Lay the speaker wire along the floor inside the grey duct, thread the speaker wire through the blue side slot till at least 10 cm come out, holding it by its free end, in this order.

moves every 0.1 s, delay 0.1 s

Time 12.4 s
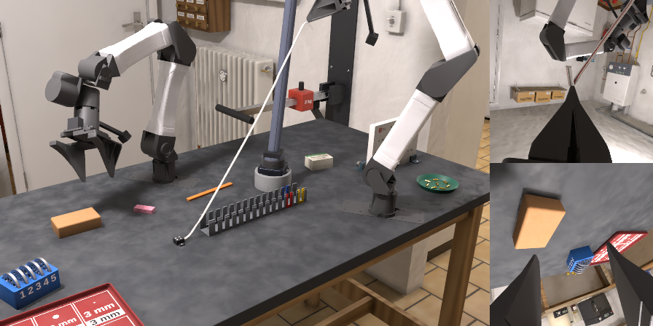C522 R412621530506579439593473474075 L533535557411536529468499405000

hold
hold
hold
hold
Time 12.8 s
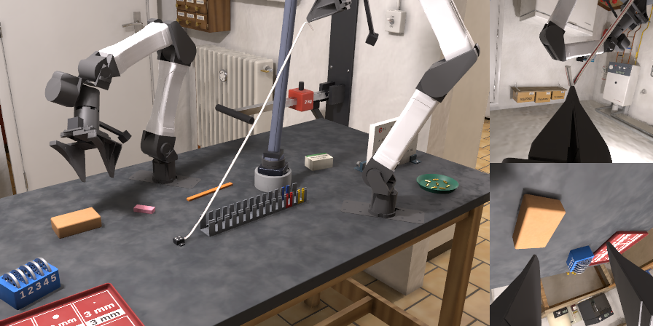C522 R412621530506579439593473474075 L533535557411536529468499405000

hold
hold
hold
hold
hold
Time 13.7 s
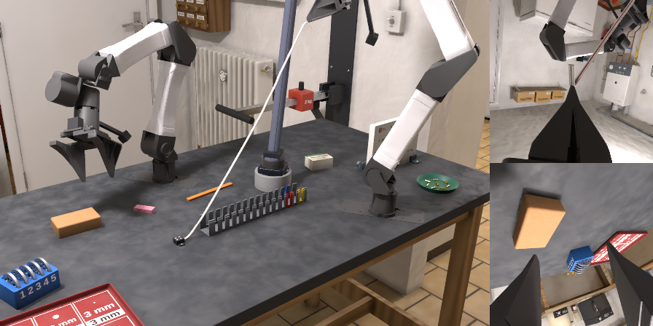C522 R412621530506579439593473474075 L533535557411536529468499405000

hold
hold
hold
hold
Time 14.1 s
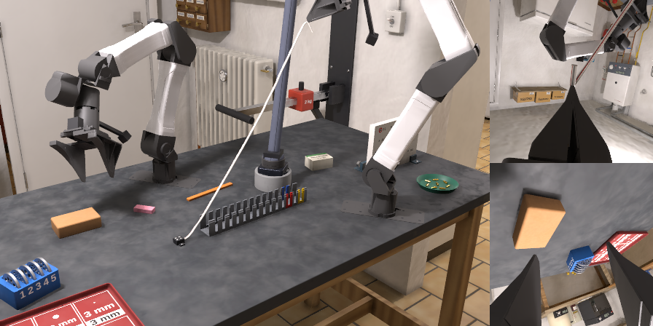C522 R412621530506579439593473474075 L533535557411536529468499405000

hold
hold
hold
hold
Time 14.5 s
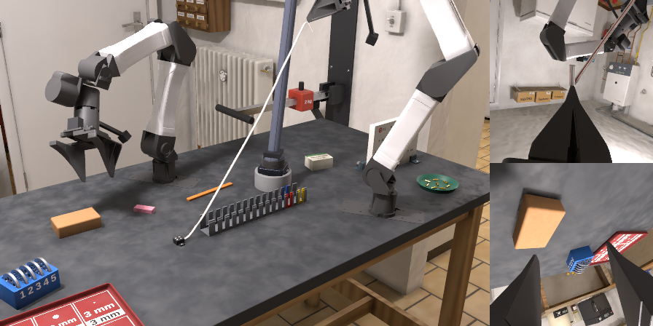C522 R412621530506579439593473474075 L533535557411536529468499405000

hold
hold
hold
hold
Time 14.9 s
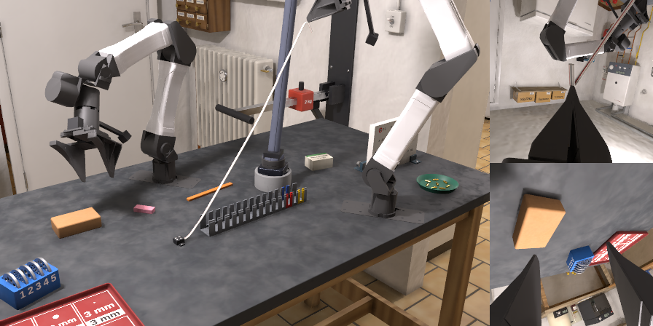C522 R412621530506579439593473474075 L533535557411536530468499405000

hold
hold
hold
hold
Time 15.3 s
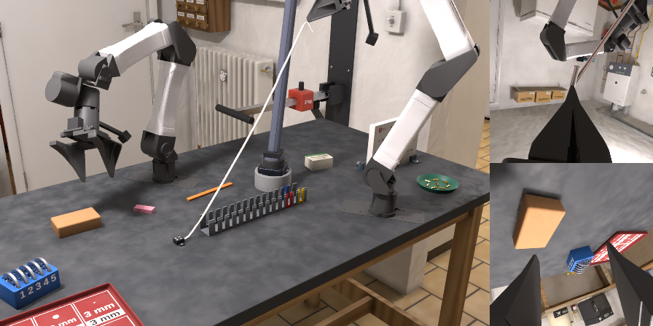C522 R412621530506579439593473474075 L533535557411536530468499405000

hold
hold
hold
hold
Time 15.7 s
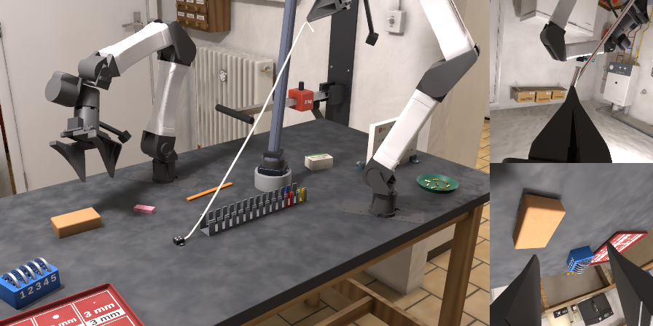C522 R412621530506579439593473474075 L533535557411536530468499405000

hold
hold
hold
hold
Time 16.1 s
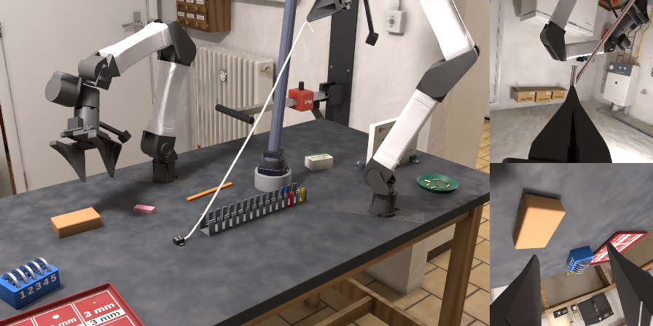C522 R412621530506579439593473474075 L533535557411536530468499405000

hold
hold
hold
hold
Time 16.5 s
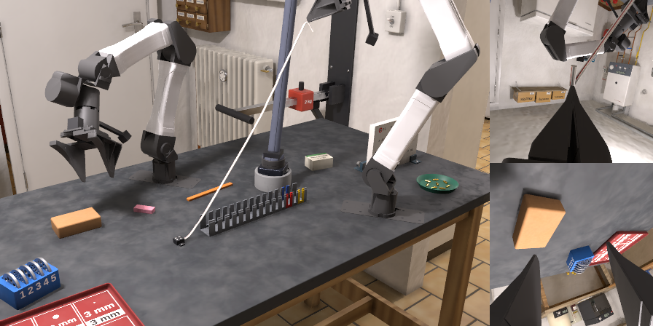C522 R412621530506579439593473474075 L533535557411536530468499405000

hold
hold
hold
hold
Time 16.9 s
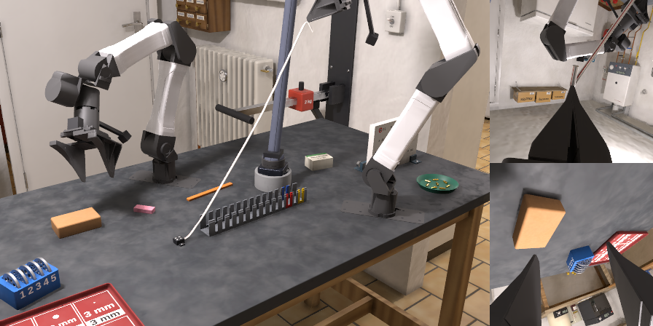C522 R412621530506579439593473474075 L533535557411536530468499405000

hold
hold
hold
hold
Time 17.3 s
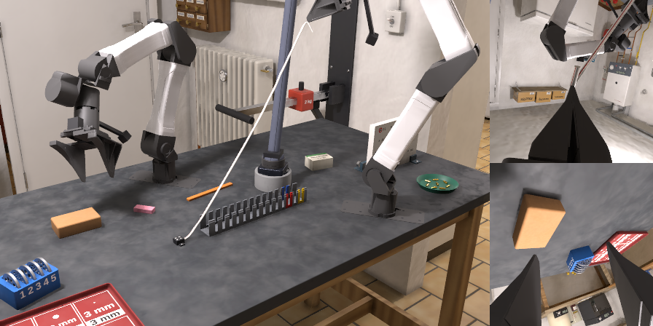C522 R412621530506579439593473474075 L533535557411536530468499405000

hold
hold
hold
hold
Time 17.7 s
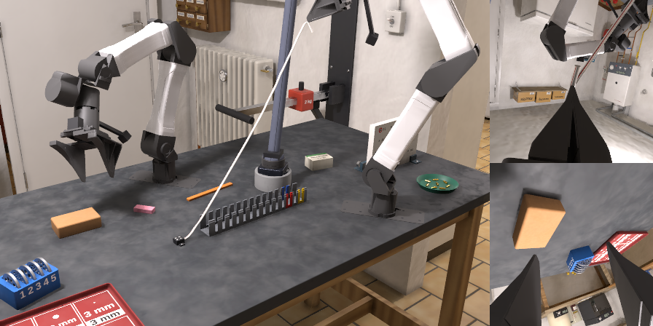C522 R412621530506579439593473474075 L533535557411536530468499405000

hold
hold
hold
hold
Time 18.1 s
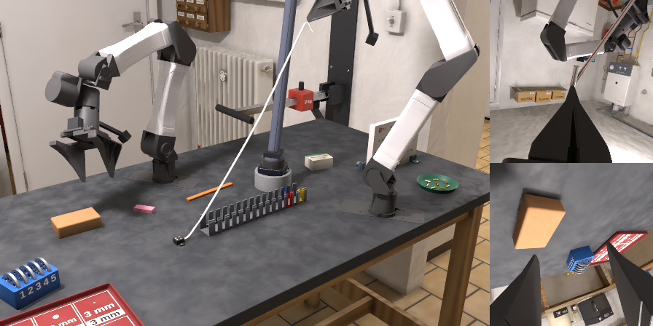C522 R412621530506579439593473474075 L533535557411536530468499405000

hold
hold
hold
hold
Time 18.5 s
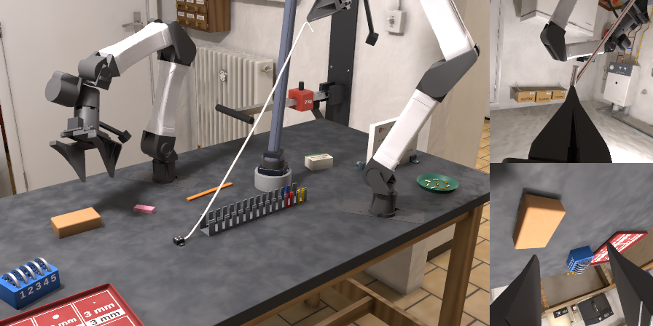C522 R412621530506579439593473474075 L533535557411536530468499405000

hold
hold
hold
hold
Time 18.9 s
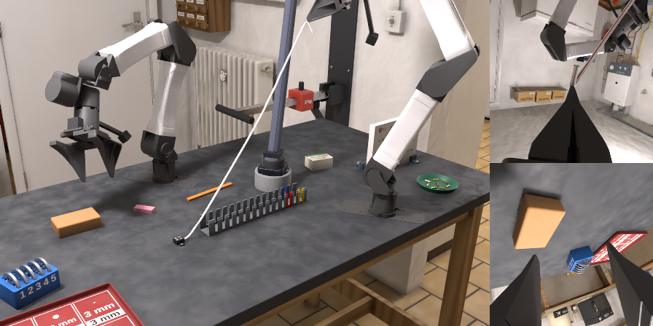C522 R412621530506579439593473474075 L533535557411536530468499405000

hold
hold
hold
hold
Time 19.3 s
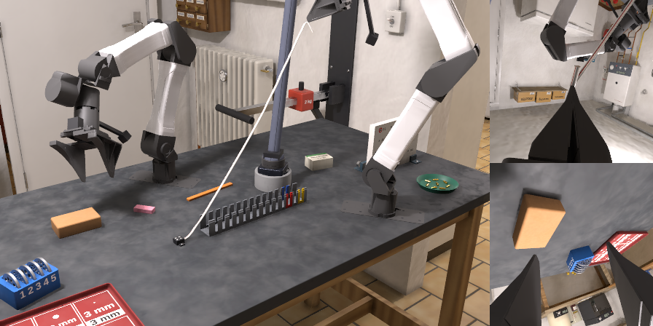C522 R412621530506579439593473474075 L533535557411536530468499405000

hold
hold
hold
hold
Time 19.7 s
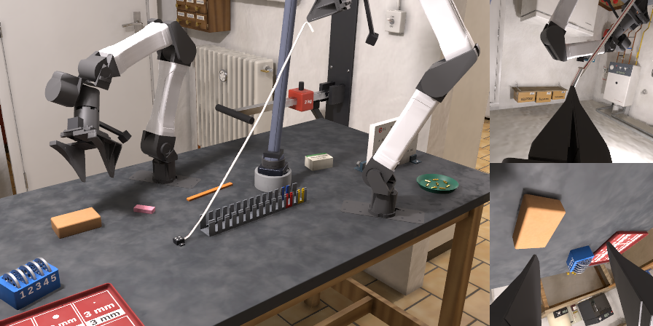C522 R412621530506579439593473474075 L533535557411536530468499405000

hold
hold
hold
hold
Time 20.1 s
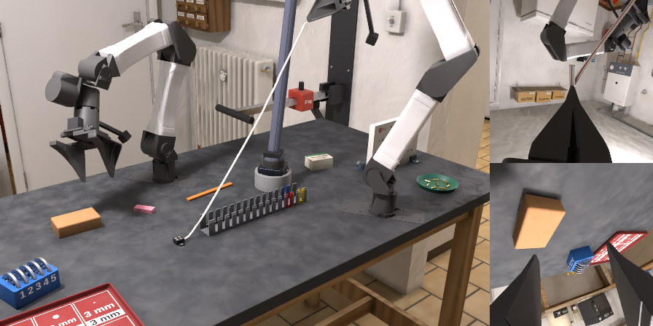C522 R412621530506579439593473474075 L533535557411536530468499405000

hold
hold
hold
hold
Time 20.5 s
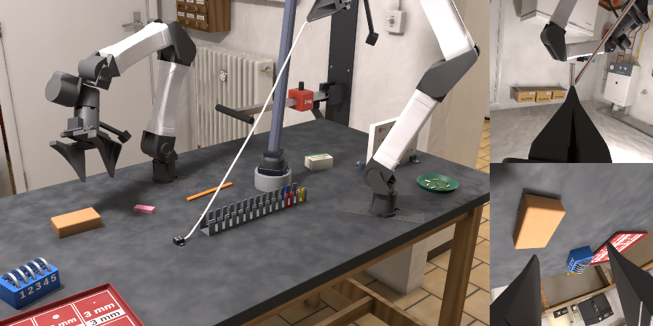C522 R412621530506579439593473474075 L533535557411536530468499405000

hold
hold
hold
hold
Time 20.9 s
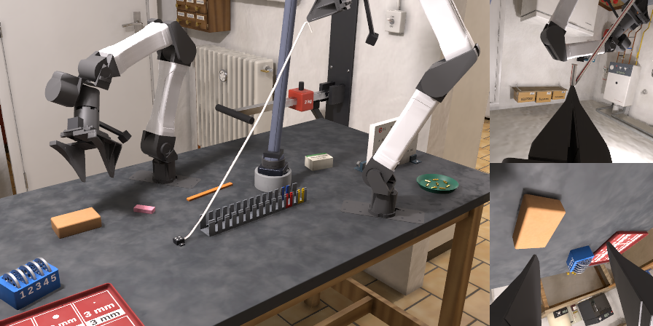C522 R412621530506579439593473474075 L533535557411536530468499405000

hold
hold
hold
hold
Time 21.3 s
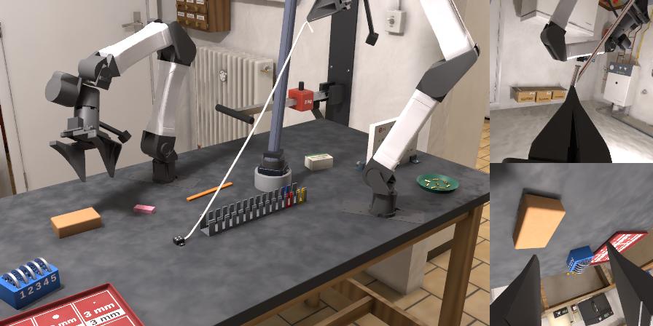C522 R412621530506579439593473474075 L533535557411536530468499405000

hold
hold
hold
hold
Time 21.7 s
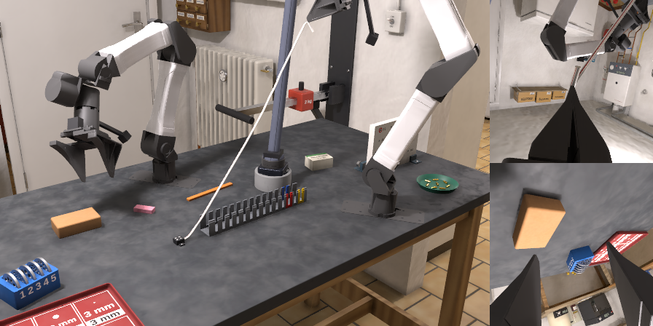C522 R412621530506579439593473474075 L533535557411536530468499405000

hold
hold
hold
hold
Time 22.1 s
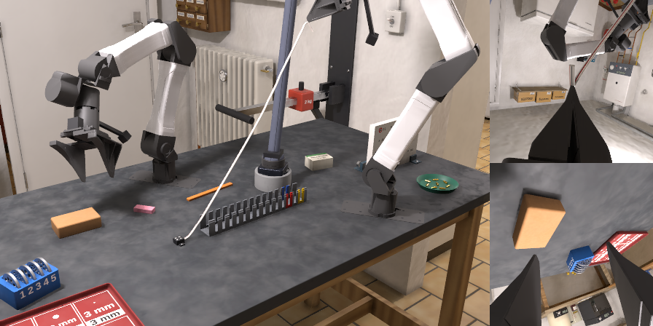C522 R412621530506579439593473474075 L533535557411536530468499405000

hold
hold
hold
hold
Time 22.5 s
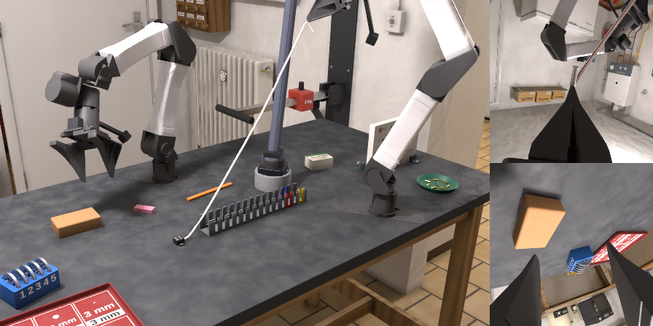C522 R412621530506579439593473474075 L533535557411536530468499405000

hold
hold
hold
hold
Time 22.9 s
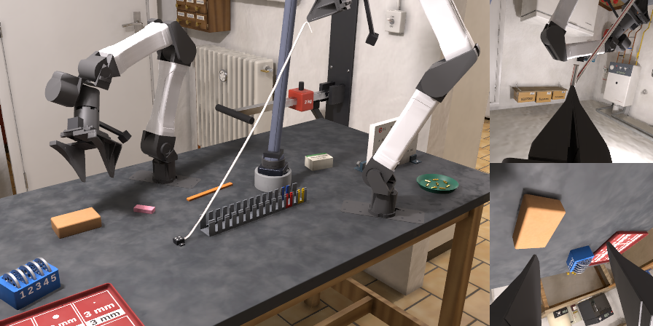C522 R412621530506579439593473474075 L533535557411536530468499405000

hold
hold
hold
hold
